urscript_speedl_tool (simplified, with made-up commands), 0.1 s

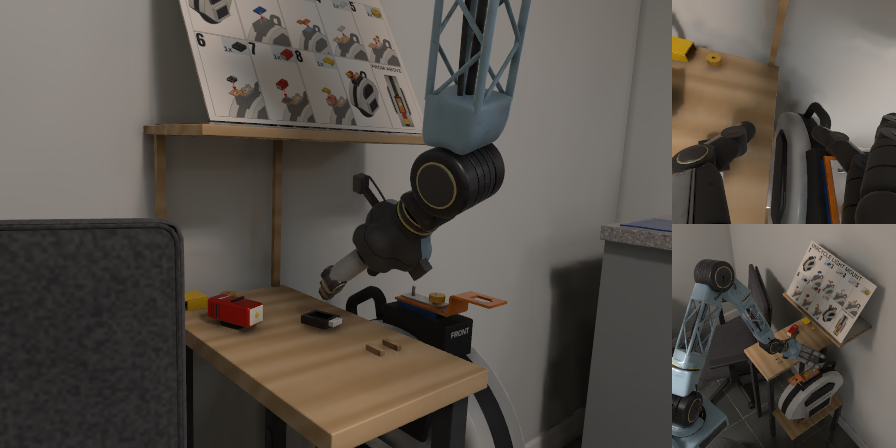R 36 203 786, -38 63 68, 75 -22 62, 74, tips 0 -50 176, 30 122 159, 0 48 178, -30 122 159. Base. Camera 1059, 1 15 99, 100 -3 0

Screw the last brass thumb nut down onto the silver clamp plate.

speedl(in_tool([0.159, -0.111, 0.125, 0.09, 0.01, -0.02]), a=5)
rq_move(131)
set_thumb([0.000, 0.000, 0.000])
set_index([0.000, 0.000, 0.000])
set_middle([0.000, 0.000, 0.000])
set_ring([0.000, 0.000, 0.000])
set_base([0.000, 0.000, 0.00])
